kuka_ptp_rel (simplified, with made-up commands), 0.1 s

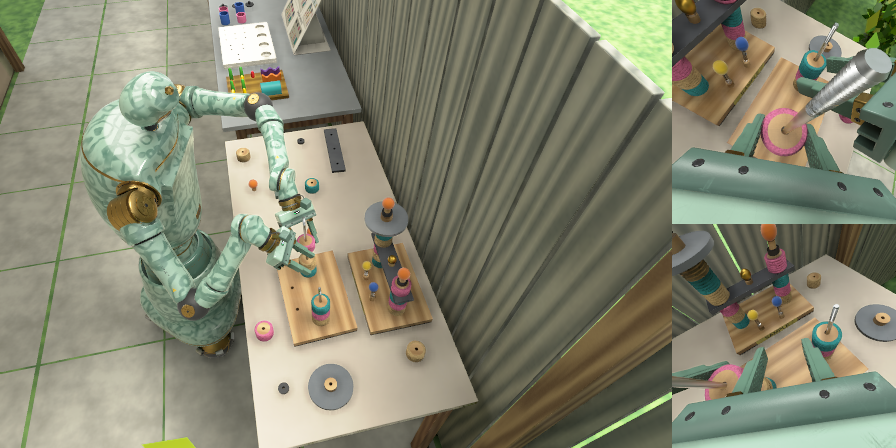R joints 43 34 -14 126 62 -121 74, 581 -299 204, 76 -9 -64, -12 -99 0, 48. L joints 114 -9 -107 69 102 -46 39, 569 -215 185, 34 -54 -77, -84 -54 0, 53. Torso joints 235. Base. Camera 686 -1023 1309, -2 62 -79, 100 3 0

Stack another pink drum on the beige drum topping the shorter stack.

R: PTP_REL {A1 0.01, A2 -0.01, A3 0.00, A4 0.05, A5 0.04, A6 -0.08, A7 0.05}
L: PTP_REL {A1 -1.67, A2 -0.25, A3 -0.91, A4 -0.43, A5 -2.09, A6 1.28, A7 0.38}
L: GRIP(42.4)
